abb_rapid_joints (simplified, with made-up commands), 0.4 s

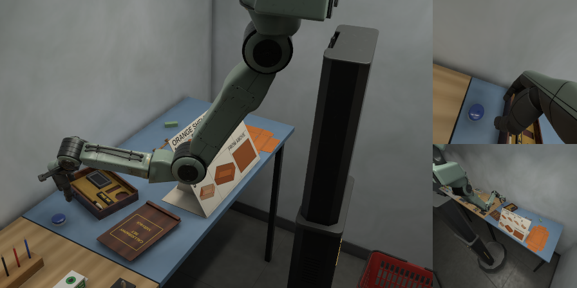R joints -15 22 76 -31 -74 49, 707 76 107, 0 -6 -100, 84 -54 3, 28, tips 20 24 148, 20 89 150, 8 52 90, -14 48 80. Torso joints 830. Base. Camera -181 1058 1093, 29 -79 -54, -94 -35 2
MoveAbsJ [-15.3,22.3,76.0,-30.7,-74.1,49.2], v10, fine, tool0;
g_MoveTo 27.7;
Set_thumb [19.5,23.7,148.4];
Set_index [20.0,88.7,150.2];
Set_middle [8.1,52.3,89.7];
Set_ring [-13.5,48.1,79.7];
Set_torso [829.5];
Set_base [0.0,0.0,0.0];

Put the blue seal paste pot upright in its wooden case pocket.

MoveAbsJ [-13.7,20.6,78.1,-22.1,-65.4,21.1], v100, fine, tool0;
g_MoveTo 33.9;
Set_thumb [19.4,18.1,148.4];
Set_index [19.0,94.2,150.2];
Set_middle [8.0,52.4,88.8];
Set_ring [-13.5,48.1,79.8];
Set_base [0.1,0.0,0.0];
